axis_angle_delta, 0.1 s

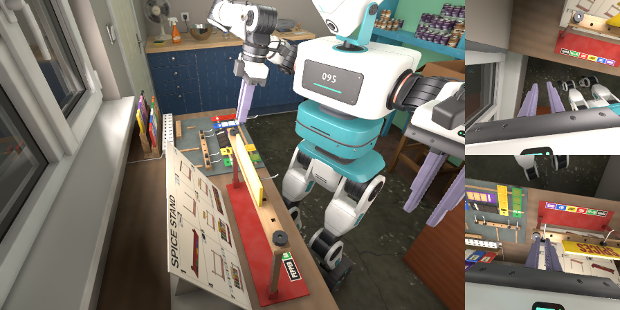R 414 -97 313, 18 -9 -98, 43 90 -1, 13. L 425 388 342, 1 1 -100, -7 -100 -1, 24. Base. Camera 826 418 664, -47 -65 -60, -80 60 -3

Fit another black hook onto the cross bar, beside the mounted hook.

right position: 1.1 6.1 0.8; rotation: 0.78 -0.49 0.39 0.6; gripper: 0.0
left position: 0.0 0.0 0.0; rotation: -0.80 0.12 0.59 0.2
base: 0.0 0.0 0.0
